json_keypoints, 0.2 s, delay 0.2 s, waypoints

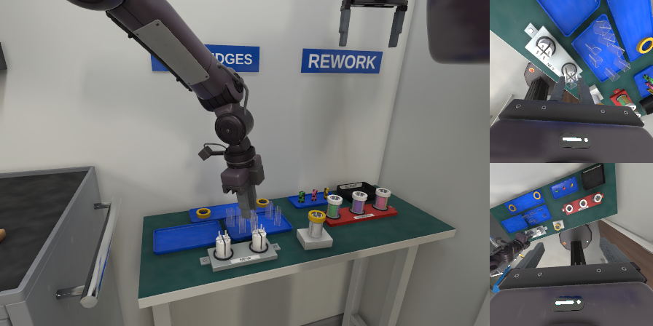R 443 30 496, 0 0 -100, 0 -100 0, 110. L 343 308 118, 5 -17 -98, 84 -52 13, 25. Base. Camera -216 367 439, 94 -8 -34, -8 -100 2
{"right": {"points": [443.3, 30.2, 616.1, 443.1, 94.9, 495.9, 443.1, -35.1, 496.2]}, "left": {"points": [336.9, 329.2, 235.6, 361.5, 296.8, 120.5, 323.9, 319.9, 114.5]}, "base": [0.0, 0.0, 0.000]}

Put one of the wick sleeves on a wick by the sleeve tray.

{"right": {"points": [443.5, 30.0, 615.9, 443.4, 94.9, 495.9, 443.4, -35.1, 496.0]}, "left": {"points": [338.4, 328.7, 231.9, 361.0, 297.1, 116.5, 325.7, 318.8, 111.2]}, "base": [0.3, -0.1, -0.001]}
